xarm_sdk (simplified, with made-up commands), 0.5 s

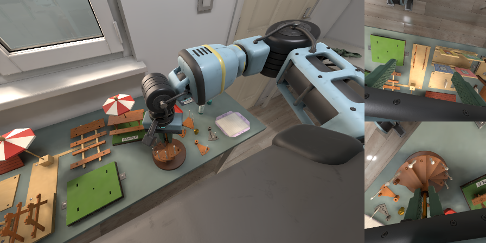R 422 -85 121, 0 0 -100, 48 87 0, 14. L 324 389 291, 0 0 -100, 0 100 0, 110. Base. Head -26 51. Camera 184 -33 521, 56 -27 -78, -43 -90 0
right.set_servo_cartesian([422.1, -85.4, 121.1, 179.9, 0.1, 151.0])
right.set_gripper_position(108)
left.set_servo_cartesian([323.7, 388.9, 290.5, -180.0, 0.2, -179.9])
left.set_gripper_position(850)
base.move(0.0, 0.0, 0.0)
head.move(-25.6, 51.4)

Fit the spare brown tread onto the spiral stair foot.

right.set_servo_cartesian([422.0, -85.4, 119.9, 179.9, 0.1, 150.9])
right.set_gripper_position(274)
left.set_servo_cartesian([323.6, 388.8, 290.3, -180.0, 0.2, -179.9])
base.move(-0.1, -0.1, 0.0)
